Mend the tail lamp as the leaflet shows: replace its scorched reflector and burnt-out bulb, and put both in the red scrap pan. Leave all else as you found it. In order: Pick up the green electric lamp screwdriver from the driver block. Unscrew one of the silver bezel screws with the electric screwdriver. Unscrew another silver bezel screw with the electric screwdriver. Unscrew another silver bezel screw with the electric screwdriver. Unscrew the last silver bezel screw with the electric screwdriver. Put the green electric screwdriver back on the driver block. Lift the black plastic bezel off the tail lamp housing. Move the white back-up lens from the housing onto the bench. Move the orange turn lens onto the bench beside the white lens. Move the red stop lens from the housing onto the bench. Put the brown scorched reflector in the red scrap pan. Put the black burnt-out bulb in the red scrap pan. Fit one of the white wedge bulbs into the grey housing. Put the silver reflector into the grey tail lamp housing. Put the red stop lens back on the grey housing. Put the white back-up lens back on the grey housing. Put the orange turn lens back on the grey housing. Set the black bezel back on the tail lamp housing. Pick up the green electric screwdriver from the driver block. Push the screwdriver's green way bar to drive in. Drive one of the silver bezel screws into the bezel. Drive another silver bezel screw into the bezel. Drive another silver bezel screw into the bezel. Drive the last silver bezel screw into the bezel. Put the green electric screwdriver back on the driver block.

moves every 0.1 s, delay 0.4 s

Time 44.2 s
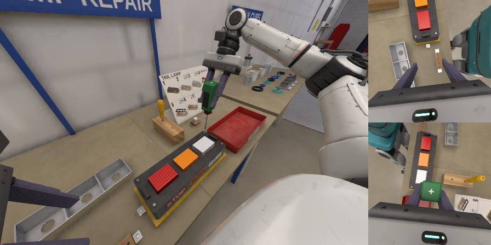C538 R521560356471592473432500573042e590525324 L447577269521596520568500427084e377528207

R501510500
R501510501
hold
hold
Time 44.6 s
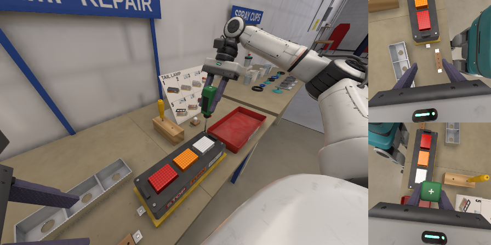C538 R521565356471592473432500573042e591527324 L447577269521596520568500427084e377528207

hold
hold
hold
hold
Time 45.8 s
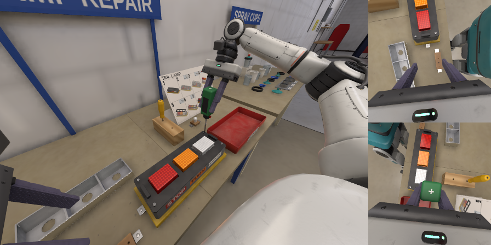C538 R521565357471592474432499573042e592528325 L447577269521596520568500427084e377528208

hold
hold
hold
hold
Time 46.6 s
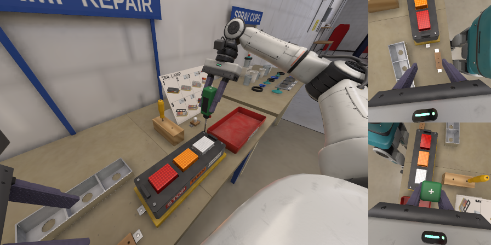C538 R521565357471592474432499573042e592528325 L447577269521596520568500427084e377528208

hold
hold
hold
hold
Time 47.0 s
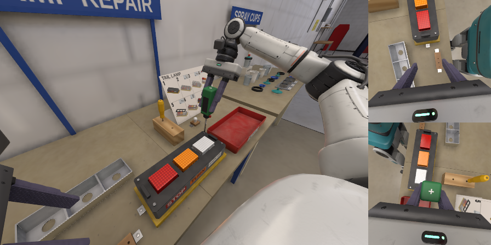C538 R521565357471592474432499573042e591528325 L447577269521596520568500427084e377528208

hold
R500506501
R500499501
R500492501
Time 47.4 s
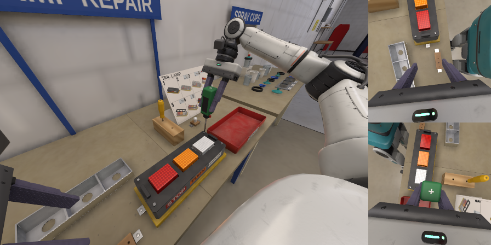C538 R521565357471592474432499573042e591528325 L447577269521596520568500427084e377528208

R500485500500499500500e497492500
R500477499e495487500
R500474499
R500483500
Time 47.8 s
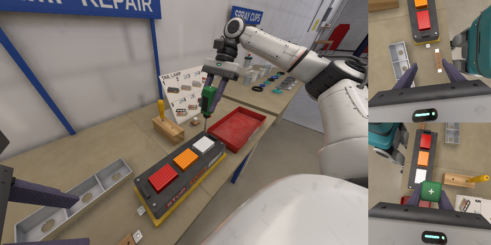C538 R521565356471592473432500573042e591527324 L447577269521596520568500427084e377528207

R500493500
hold
hold
hold
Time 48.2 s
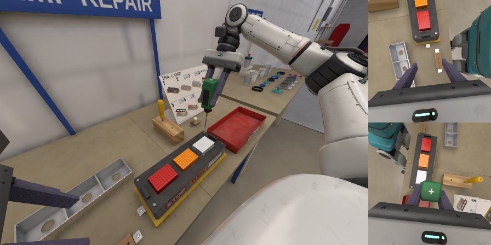C538 R521558356471592473431500573042e589523325 L447577269521596520568500427084e377528207

hold
hold
R501500500
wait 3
R495500501500505500500 L502502502499495500460
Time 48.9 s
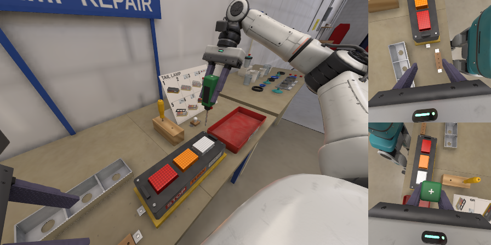C538 R521555356471592473431500573042e588523325 L447577269521596520568500427084e377528207

R490502503500511500500 L505503505499490501460
R486503505500515501500 L507504508498486502460
R485503506500517501500 L508505510497483502500e509486521
R484502507500518500500 L508505510497481502500e510486522
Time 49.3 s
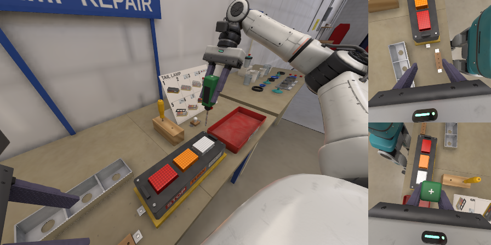C538 R521555356471592473432500573042e589523325 L447577269521596520569500428084e377528207

R483502507500518500500 L508505510498481502460
R483502507500519500500 L509505509497482502477
R483503507500519500500 L509505509497482501500
R484503507500518501500 L509505509497482501500
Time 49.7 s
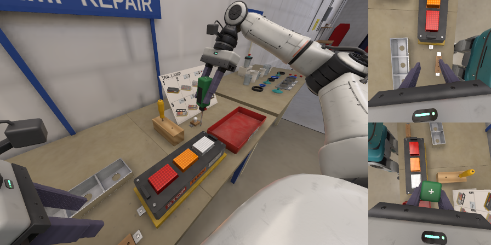C538 R515557359465592481451500587042e589524324 L450579273514597520584500446052e380525214

R484503507500518500500 L509505509497481501500
R484502507500519500500 L509505509497481500500
R484502507500519500500 L509505509497482500500
R484502507500518501500e495494501 L509506508497482500500
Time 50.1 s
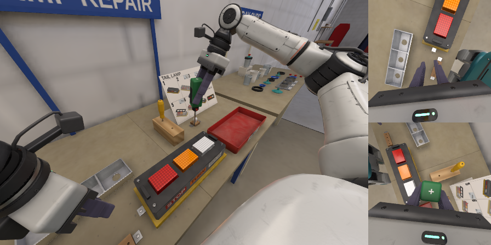C538 R507559362462592491478500597042e589523325 L454582277506598519596500471021e385520224

R485503506500518501500 L510505509497482500500
R485502507500519500500 L510505509497482499500e516495516
R485502507500519500500 L510505508497482499500e515495514
R484502507500518500500 L510505508497482499500e514498514
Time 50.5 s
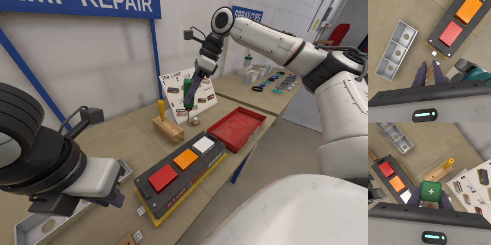C538 R500560365461592502506500600042e587523325 L458584281500599514600500499021e392518234

R485503506500518500500 L510505508497481499500e514499514
R485503506500519500500 L511505509497481498500e513499512
R486503506500519500500 L511505509497482498500e512501511
R486503506500518500500 L510504508497483498500
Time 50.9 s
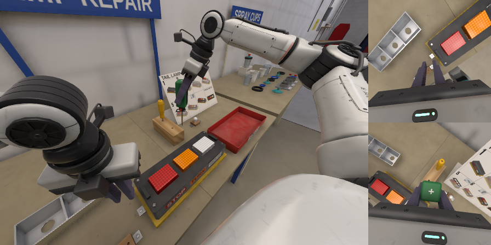C538 R494561368462592512531500595042e584520326 L462586285498600509597500524021e398516241

R487502506500517501500 L510504508498483498500
R489502505500514501500 L508504507498486498500
R492501503500510500500 L506503505499490499500
R496500502500506500500 L503502502500494499500
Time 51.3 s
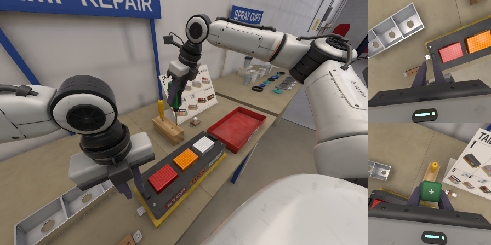C538 R487563371468592523559500581042e578517328 L467588289498600503585500553021e404516246

hold
L501500500
hold
hold
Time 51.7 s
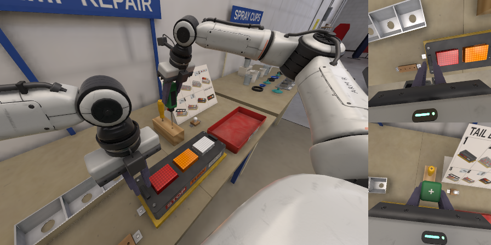C538 R482564373473592529573500568042e571515329 L470590292500600500573500568021e408517250

hold
R500498499
hold
hold
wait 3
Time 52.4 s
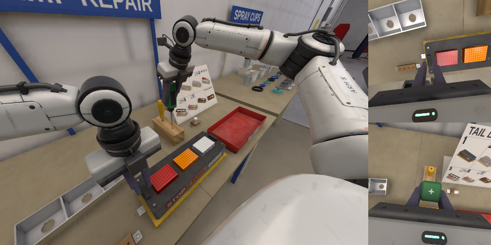C538 R482564373473592529574501567042e571515329 L471590292500600500573500569021e408517250

hold
R500505499 L499510500
R500511499501500500500 L499519501
R501514500 L500521501
R501513500 L501518500
R500508499 L500511500
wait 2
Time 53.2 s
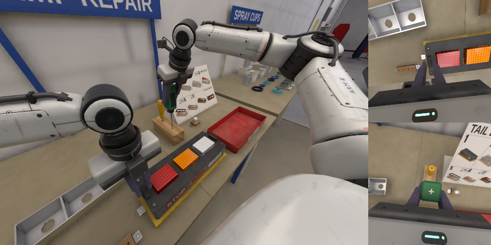C538 R482566373473592529574500567042e571516330 L470593292500600500573500569021e408519251

L500499499500500500479
hold
L500500500
hold
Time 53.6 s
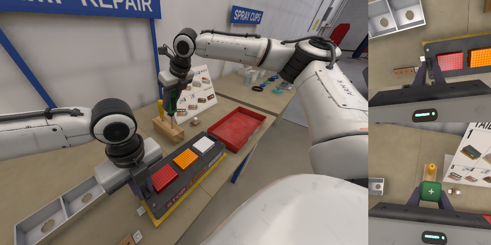C538 R482571373473592530574500567042e572517330 L470599292500600500573500569021e408522251

hold
hold
hold
hold
hold
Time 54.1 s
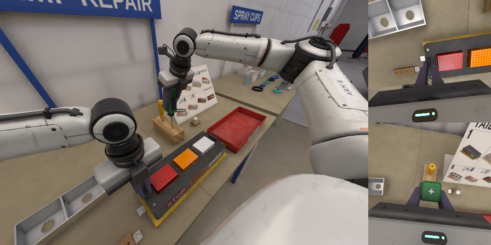C538 R482571373473592530574500567042e572517330 L470599292500600500573500569011e408522251

R500515500e501501500
R500530500
R501531500
R501523500
R500511499
R500503499
hold
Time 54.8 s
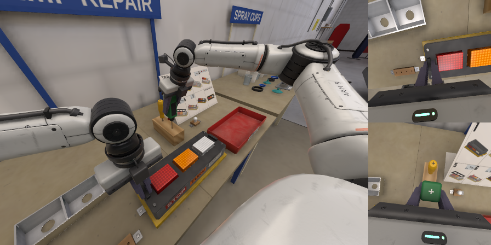C538 R482579373473592530574500567042e572519330 L470599292500600500573500569011e408522251

hold
R500499500500500500536
hold
hold
hold
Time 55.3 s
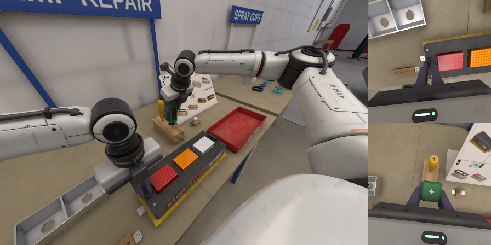C538 R482584373473592530574500567042e573521331 L470599292500600500573500569011e408522251

hold
hold
hold
hold
hold
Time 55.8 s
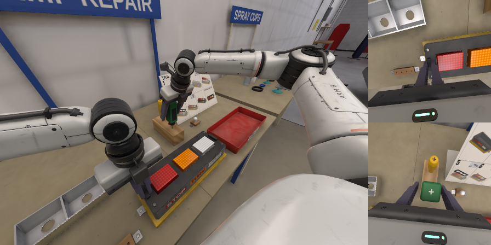C538 R482584373473591530574500567074e573521331 L470599292500600500573500569011e408522251

R500501500
hold
R500501501
hold
R500500500
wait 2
L500500500
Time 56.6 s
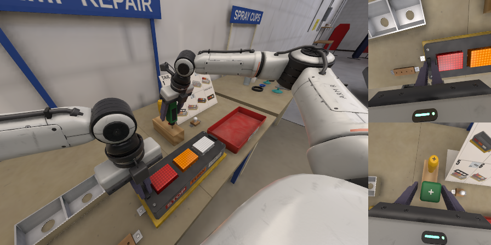C538 R482584373473592530574500567078e573521331 L470599292500600500573500569011e408522251

L500499500
L500497500
L501495500
L501493501
L500492501
L500494500
hold
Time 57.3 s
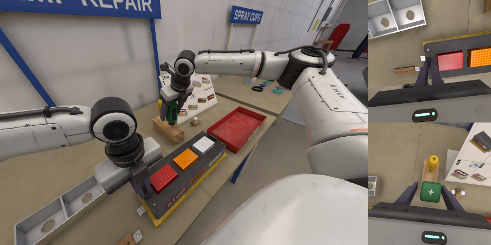C538 R482584373473592530574500567078e573521331 L470599292500600500573500569011e408521251

hold
hold
hold
L500486500
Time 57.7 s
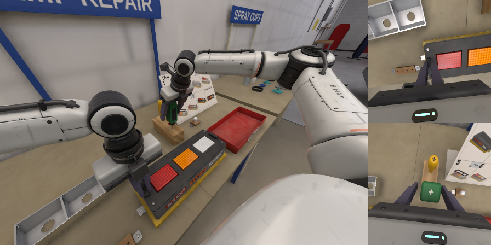C538 R483584373473592530574500567078e573521331 L470596292500600500573500569011e408520251

L497475499e499485494
L482477491501501499500
L466486482501502499500
L456493477500502499500
L454496476499502500500
L455498476500502500500
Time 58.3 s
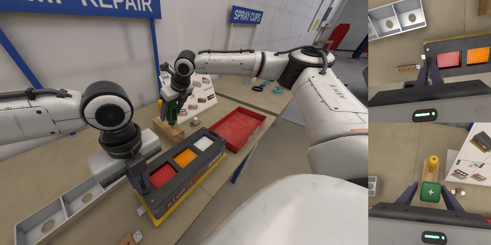C538 R482584373473592530574500567078e573521331 L470591292500600500573501569011e408517250

L455499476500502500500e473503458
L454499475500502500500
L453499476500502500500
L454499476500502500500
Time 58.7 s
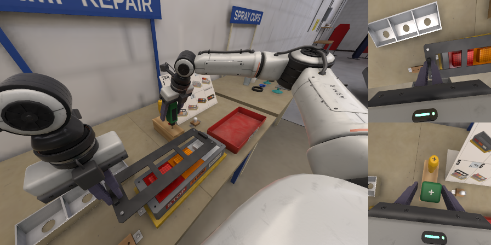C538 R483584373473592530574500567078e573521331 L455587284501600500575499567011e394517236

L454500476500502501500
L454500476500502501500
L454500476500502500500e493510455
L454501476500502500500e497508458
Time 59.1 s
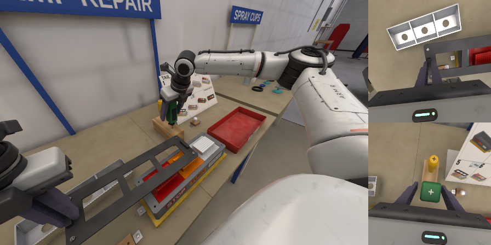C538 R483584373473592530574500567078e573521331 L432586272501600501577499563011e382520216

L454501476
L454501476500501500500
L454502476500502500500
L453502476500502500500
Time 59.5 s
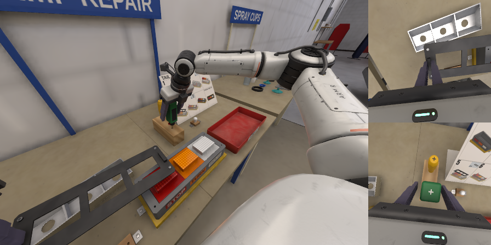C538 R482584373473592530574500567078e573521331 L412586261501600500580499560011e376525195

L454502476500502500500
L454502476500502501500
L455503477501502501500
L456504477501502500500
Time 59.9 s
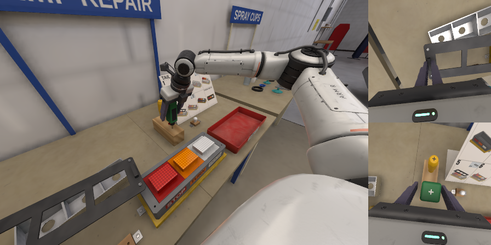C538 R483584373473592530574500567078e573521331 L391587251501600500581499558011e376530178

L458505478500502500500
L466506482
L476507488500501501500
L487505494
